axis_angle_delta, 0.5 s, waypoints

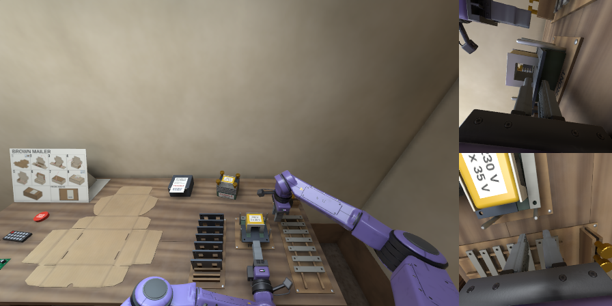R 534 -296 930, 0 1 -100, 99 -17 0, 27. L 438 -174 893, 98 -17 -5, -5 1 -100, 16. Base. Camera 138 -14 1564, 82 -13 -56, -16 -99 0

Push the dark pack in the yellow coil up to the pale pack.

right position: -12.9 -6.0 -0.7; rotation: -0.09 0.98 0.18 0.3
left position: 2.2 -0.5 0.5; rotation: 0.08 -0.92 0.39 0.1
base: 0.0 0.0 0.0
